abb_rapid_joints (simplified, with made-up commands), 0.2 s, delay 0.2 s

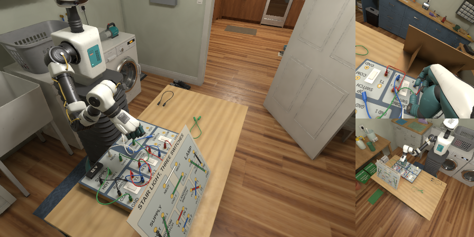R joints 39 25 109 32 -107 22, 538 -317 202, 0 20 -98, 99 -12 -3, 10, tips 17 29 106, 18 65 107, 6 44 74, -10 40 66, -21 39 60. Torso joints 367. Base. Camera 931 -780 830, -29 68 -67, 91 41 3
MoveAbsJ [39.3,25.3,108.8,31.6,-107.3,22.3], v10, fine, tool0;
g_MoveTo 10.2;
Set_thumb [17.3,29.2,106.3];
Set_index [18.0,65.2,107.4];
Set_middle [6.1,43.6,73.9];
Set_ring [-9.9,40.1,66.1];
Set_little [-21.4,38.8,60.0];
Set_torso [367.3];
Set_base [0.0,0.0,0.0];

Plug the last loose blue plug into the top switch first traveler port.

MoveAbsJ [39.2,26.0,108.3,32.3,-106.7,22.4], v300, fine, tool0;
g_MoveTo 10.0;
Set_thumb [17.1,28.5,106.5];
Set_index [18.0,64.9,107.3];
Set_middle [6.0,43.9,73.4];
Set_ring [-10.0,39.9,66.5];
Set_little [-21.2,38.8,60.1];
Set_base [-19.7,93.3,0.0];
